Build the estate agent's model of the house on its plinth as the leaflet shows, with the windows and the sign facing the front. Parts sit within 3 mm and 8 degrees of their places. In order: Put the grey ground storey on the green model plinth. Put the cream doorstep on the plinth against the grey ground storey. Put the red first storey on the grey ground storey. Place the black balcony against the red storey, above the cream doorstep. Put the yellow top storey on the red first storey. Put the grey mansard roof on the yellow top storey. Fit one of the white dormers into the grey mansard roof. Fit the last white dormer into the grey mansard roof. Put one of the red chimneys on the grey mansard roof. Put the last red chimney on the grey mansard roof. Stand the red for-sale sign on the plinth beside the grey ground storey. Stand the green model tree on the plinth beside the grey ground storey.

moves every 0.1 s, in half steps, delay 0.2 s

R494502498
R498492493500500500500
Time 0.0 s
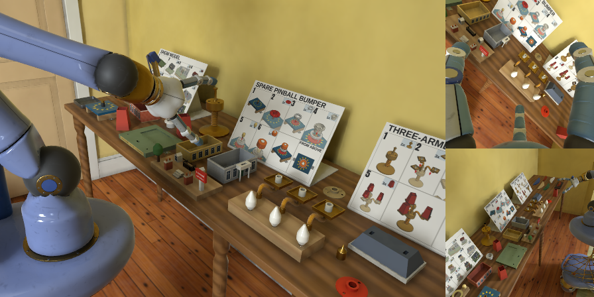C527 R484582457544551574588492453142t500418647i571541647m429541647e369532401

R501496498495496496500
R505502507486488492500
R510508516476478488500
R518514525467468484500
R525520533459458480500
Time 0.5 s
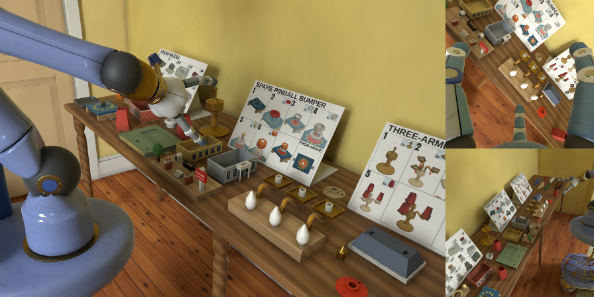C527 R485582459542554573590485459142t500418647i571541647m429541647e371531401

R530526542455450477500
R534532553450440473500
R537538563447428470500
R539546572447420467500
R542554582448414466500
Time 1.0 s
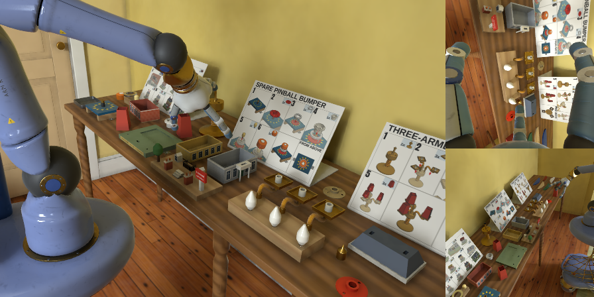C527 R493590470524575561590459514142t500418647i571541647m429541647e391523406

R541560592452408467500
R541566599457402468500e679534613
R537574607461400469500e675554614
R534578612465402470500e666574615
R527582614471404472500e651590618
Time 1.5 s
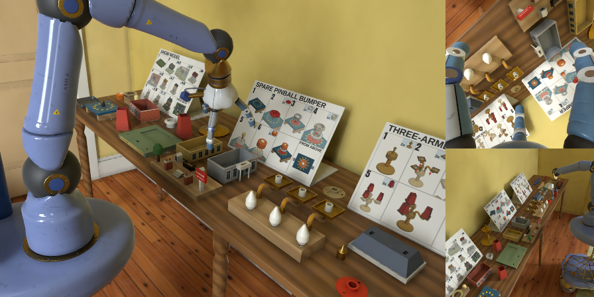C527 R504606494508594535528465589142t500418647i571541647m429541647e423522424

R521584614477408474500e637606617
R515584609482414475500e620616612
R510584600485422478500e606624605
R505584586487430482500e591630598
R499584571488438483500e575630588
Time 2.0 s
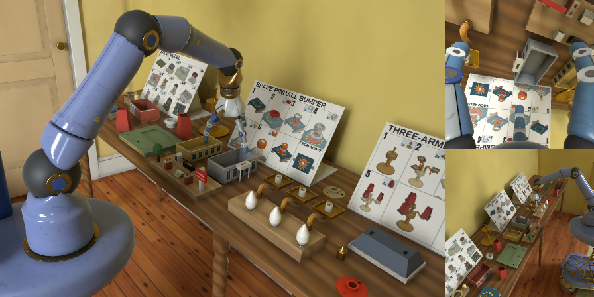C527 R511628525508598517443491582142t500418647i571541647m429541647e449538446

R495578557491448485500e563626578
R492568545493458489500e553622568
R495558532495466491500e542612559
R494546521495474493500e534604550
R490532510497484495500e530592542
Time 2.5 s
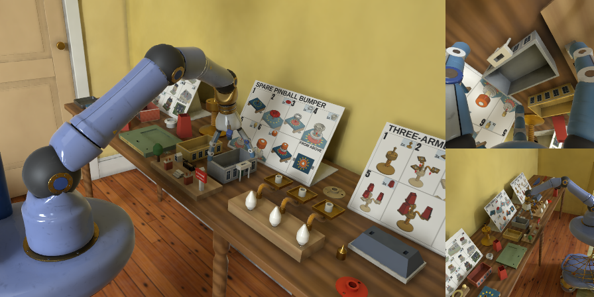C527 R512648543512599512410506544142t500418647i571541647m429541647e461557462

R488522498497492497500
R485516490
hold
hold
hold
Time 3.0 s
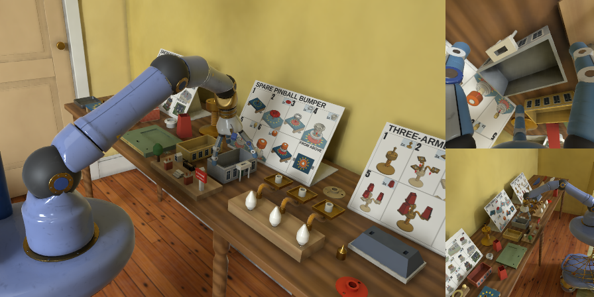C527 R514652547515598512407510535142t500418647i571541647m429541647e463563465

hold
hold
hold
R475518483
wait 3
R471526492496494502500
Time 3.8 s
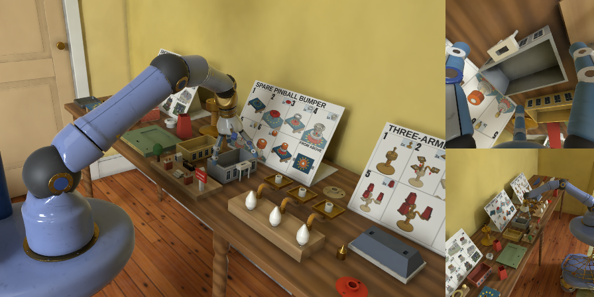C527 R514651547516598513407510535142t500418647i571541647m429541647e463562465

R467532499
R468542498
R473548492497496503500
R476550488
R479546488
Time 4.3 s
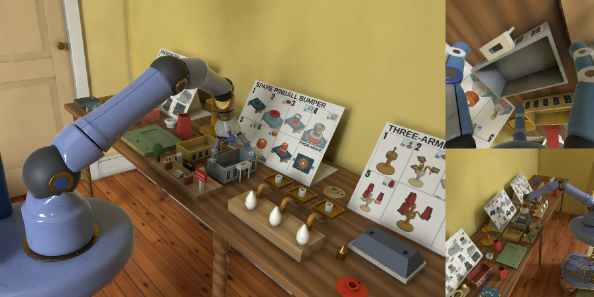C527 R512655548516598513406510534142t500418647i571541647m429541647e462564467

R479540488
R478536485t500503500i498499500m502499500
R477532487t500508500i493496500m507496500
R479528488t500512500i490494500m510494500
Rt500505500i490495499m509495499
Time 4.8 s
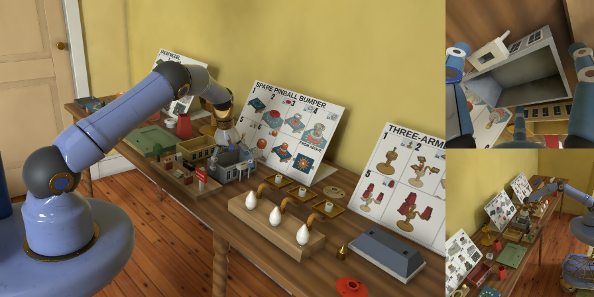C527 R512663548515598514406510533142t500420647i569540647m431540647e464567468

Rt500501501i499499500m503498501
R476518486t500507503i493496503m510491504
Rt500516504i485491504m519486505
Rt500518504i481489504m522485505
Ri482490502m521485504
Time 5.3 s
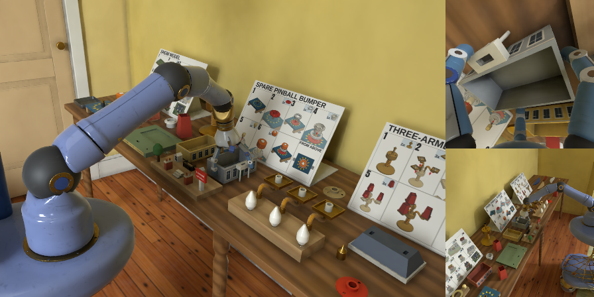C527 R512663549516598514406510534131t500423647i560535648m436538647e464568468

Ri483490502m521484504
hold
Rt500518503
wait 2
R476518486
R476510486i484490502m521483503
R477500487
R479486488
R478478485
R477474484m520482504
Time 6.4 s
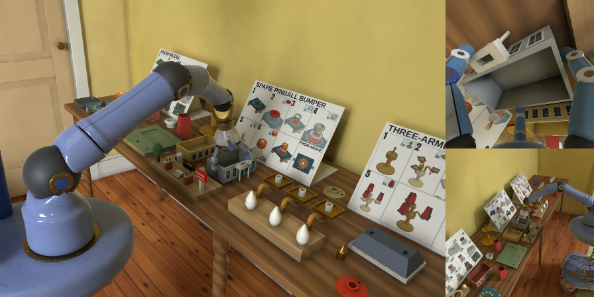C527 R512662549515598514406510533129t500424647i559534649m436538647e464567468

R476476486
R477490487
hold
hold
Ri485490502m521481503
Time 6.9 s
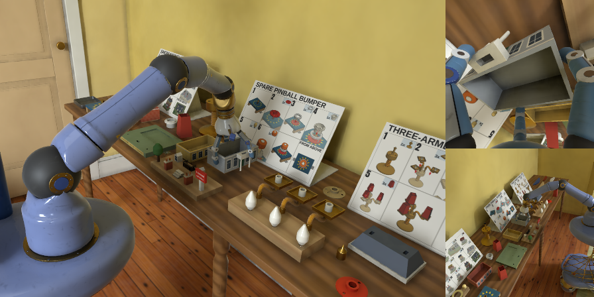C527 R512652549516598514406510534129t500424647i559534649m436538647e462563466

R476512486
R476494486
R477470484
R478450482495500503500
R478444477493506505500
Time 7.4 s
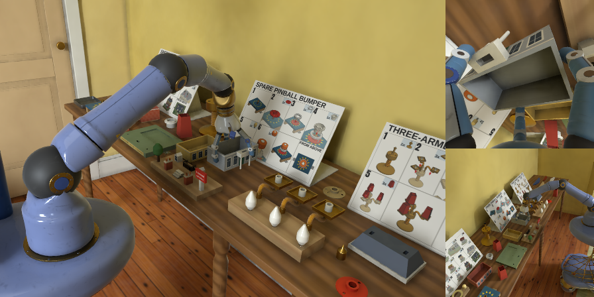C527 R512649549516598514406510533129t500424647i559534649m436538647e462562466

R480454458492518507500m520480503
R483472441494530508500
R488486429494536508500
R489492424494538508500
R490494423494538508500i486490501
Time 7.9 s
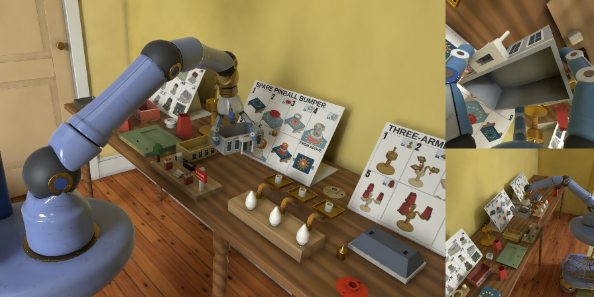C527 R514632542516598512414508551129t500424647i558534649m436537647e459554461

R493494423494536508500
R497494423495536506500
R496494425495538506500
R498492426496538505500
R499490430496538505500i487490501m520480503
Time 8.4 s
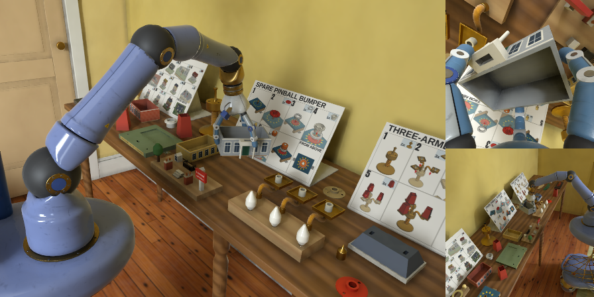C527 R517627524515599505438505578129t500423647i558534649m436537647e456545452

R502490430496536502500
R501494434496534502500
R500494446496528502500
R500494459497520500500
R496498476499512502500t499519504i488491502
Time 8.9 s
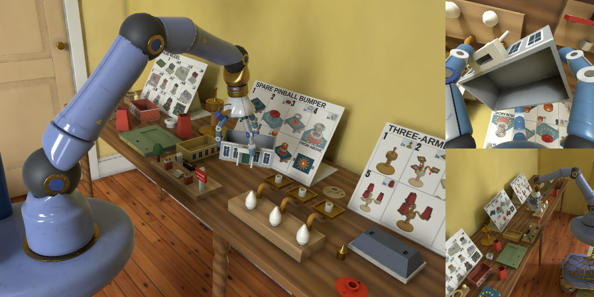C527 R519624507514599498467506594129t500423647i558533648m435536647e452539445

R496496492500504500500
hold
R496498499
hold
B500503501
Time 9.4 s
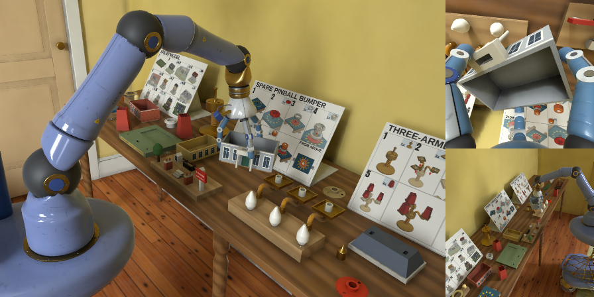C527 R519623503513599496474507596129t500423647i558533649m435536647e451537443

Rt499519503i489490501 B500507501
B500512502
B501517504
B501523505
B501528506
B500532506
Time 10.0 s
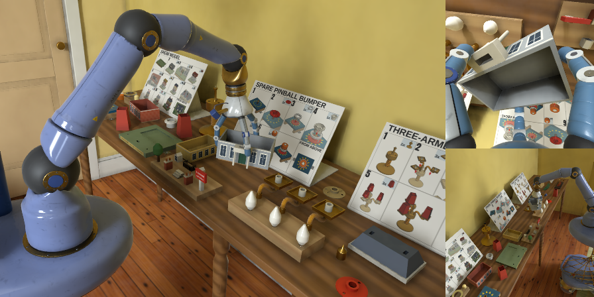C527 R516623508513599497474507596129t500423647i559533649m436536647e449537448

Rt499519504i490491502 B501536507
B501540508
B501544509
B501548510
B501551511
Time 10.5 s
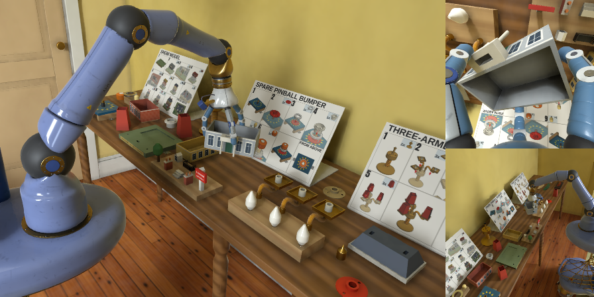C527 R506624527513599497471507595129t500423647i559533649m436536647e440537465

B501554511
B501556511
B501558512
Rt499520504i490492501m520479503 B501559512
B501560512
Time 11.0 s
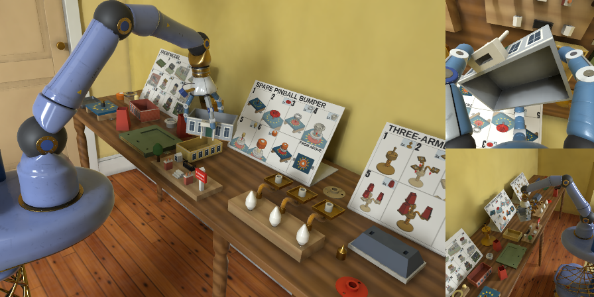C527 R488623556513599497467507594129t500423647i559533649m436536647e424537491

B501560512
B501560512
B501560512
B501560512
Rt499520504i491492501 B501559512
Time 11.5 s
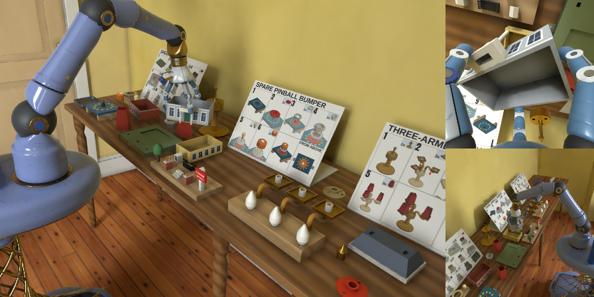C527 R466624588513599498463507593129t500423647i559533649m436536648e405537520

B501556512
B501554511
B502551510
B502548510
B501545510
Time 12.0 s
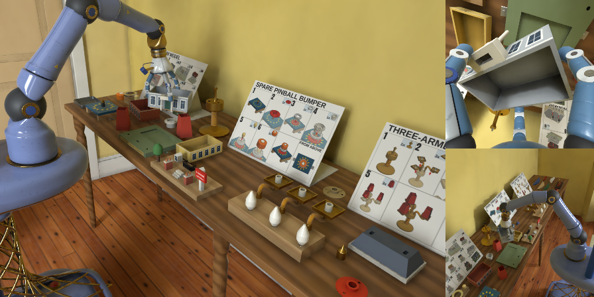C527 R444623618513599498459507591129t500423647i559533649m436536648e386537547

B500541509
B501538508
B501533506
B501528505
B500523505
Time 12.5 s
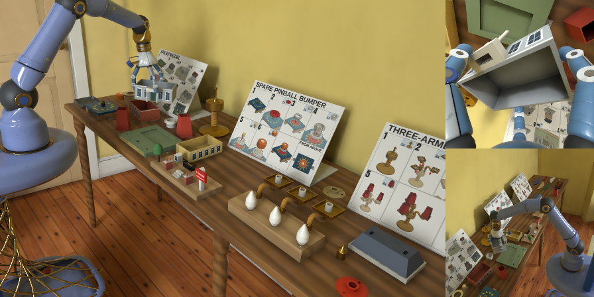C527 R425623640513599499456507590129t500423647i559533649m436536648e371537568

B500519504
B500514503
Rt499521504i491493501m519479503 B501508502
hold
hold
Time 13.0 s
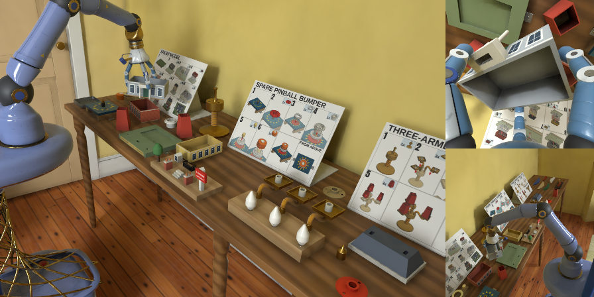C527 R416624651513599499455507589129t500423647i559533649m436536648e362537578

hold
hold
hold
R498498494
R502498483500506500500
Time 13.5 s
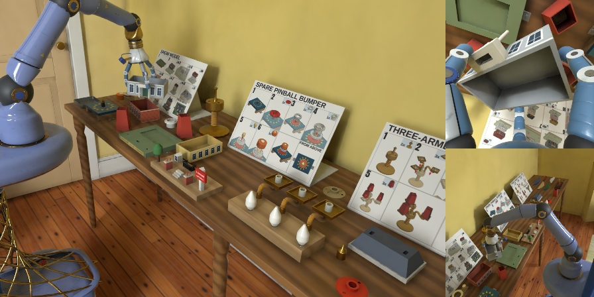C527 R416624652513599499454507589129t500423647i559533648m436536648e362537578

R506498469500514500500
R515500455499522498500
R521504444500528497500
R525510439500532497500
R525516436497536497500
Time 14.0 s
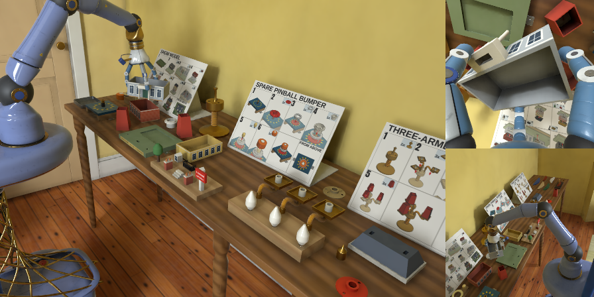C527 R418624646513599497463507593129t500423647i559533648m436536648e362536576

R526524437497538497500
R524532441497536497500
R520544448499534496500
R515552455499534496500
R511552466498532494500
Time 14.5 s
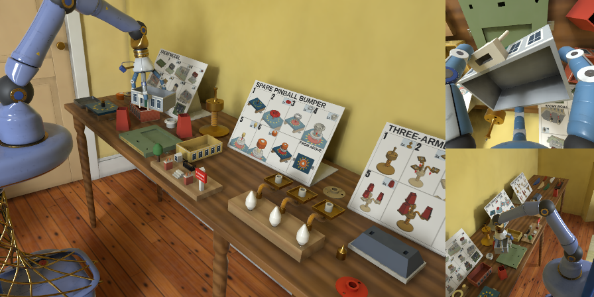C527 R426630630514599492495509599129t500423647i559533648m436536648e362534572

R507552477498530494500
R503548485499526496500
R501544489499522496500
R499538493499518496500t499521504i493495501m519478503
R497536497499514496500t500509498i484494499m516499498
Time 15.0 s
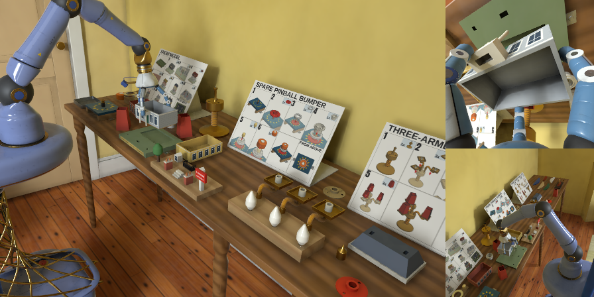C527 R429644622514598487524510597128t500423647i557531649m436537648e365538576

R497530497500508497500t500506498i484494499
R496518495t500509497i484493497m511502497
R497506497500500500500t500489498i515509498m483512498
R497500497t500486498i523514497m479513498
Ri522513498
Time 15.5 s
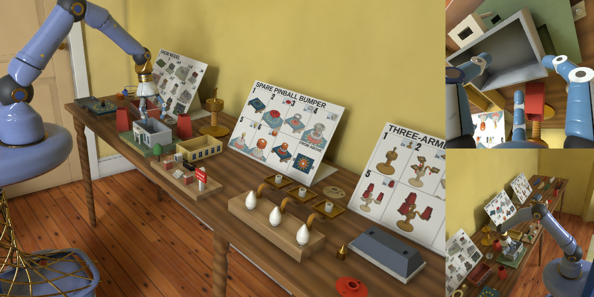C527 R430652622515598485535509593074t500449648i537522648m464520648e367541580

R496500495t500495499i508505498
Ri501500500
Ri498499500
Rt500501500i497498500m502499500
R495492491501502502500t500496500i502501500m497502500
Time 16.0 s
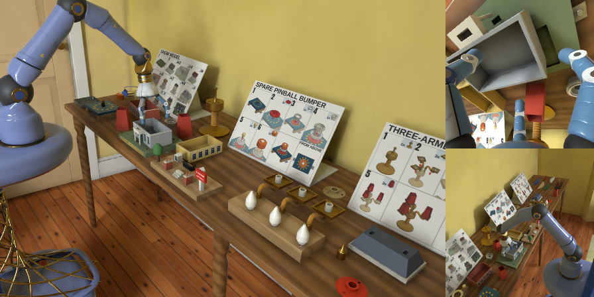C527 R430652621514598485535509593115t500435646i558534646m444533646e367541580

R492478478503504503500t500490500i508504500m492505500
R489466465505504503500t500487500i513507500m487507500
R487460459507504505500t500489500i512507500m488506500
R487466462505504506500t500494501i507504500m493504500
R489480468502504506500t500496500
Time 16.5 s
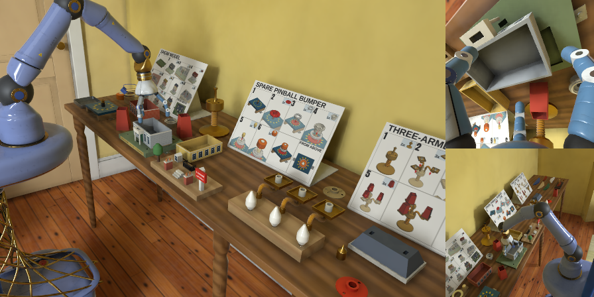C527 R428648618513598486536508593132t500426647i564537646m436537647e366538575

R492498478503504503500
R496512488501502502500
R498514494
R497508497
hold
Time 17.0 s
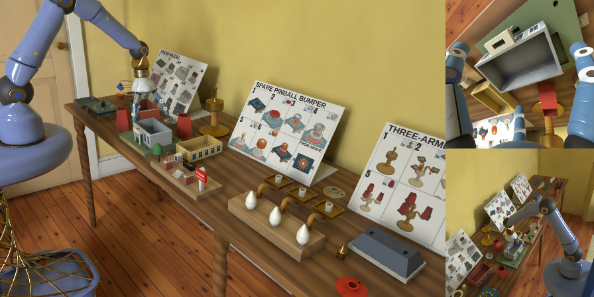C527 R426645611509599489539506592142t500418647i571541646m429541646e364534570

hold
R497502497
R497514497
R499526496
R499534498
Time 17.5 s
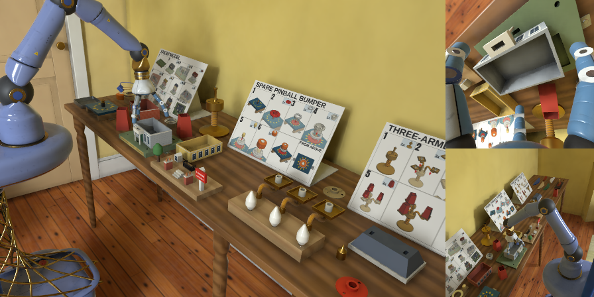C527 R426646611508599489539507592142t500418646i571541646m429541646e364535570

R497538497
R497534497
R497530497t500503500i497498500m503498500
R497522497503500500500t500509500i492496500m508496500
R497516497t500512500i489494500m510494500
